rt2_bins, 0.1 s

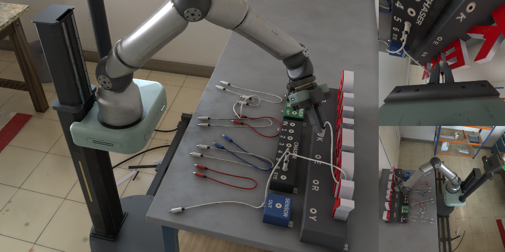R 677 6 985, 47 -51 -72, 75 67 2, 10. Base. Camera 589 -947 1764, -24 72 -65, 96 28 -4

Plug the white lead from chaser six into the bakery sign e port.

0 129 128 116 128 128 128 255 128 128 128
